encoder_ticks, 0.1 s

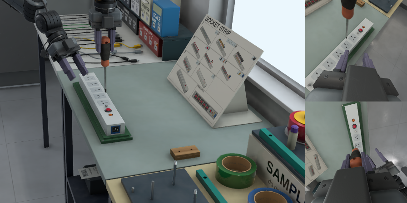R joints 78 19 -122 126 -66 -30 -56, 228 -95 244, 0 0 -100, -94 35 0, 32. L joints -10 36 -56 106 -21 -23 3, 179 -9 131, 12 -70 -71, -99 -17 0, 46. Torso joints 698. Base. Camera -618 -1310 786, 59 67 -44, 77 -64 5
2935,2261,656,3482,1300,1705,1414,32,1933,2458,1411,3254,1804,1789,2085,46,698,0,0,2048

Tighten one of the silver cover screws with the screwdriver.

2960,2268,624,3507,1326,1702,1126,0,1933,2458,1411,3254,1805,1788,2084,46,698,0,0,2048
